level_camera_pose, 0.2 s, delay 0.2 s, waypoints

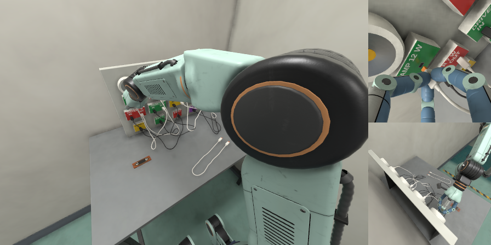R -242 297 521, -45 62 65, 36 79 -50, 6, tips 0 -7 142, 12 3 144, -12 4 144. Base. Head -31 39. Camera 1344, 0 63 78, 100 0 0
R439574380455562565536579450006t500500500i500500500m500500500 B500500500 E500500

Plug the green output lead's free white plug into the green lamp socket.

R438574382455561565536579450000t500503498i479496488m521496488 E504502
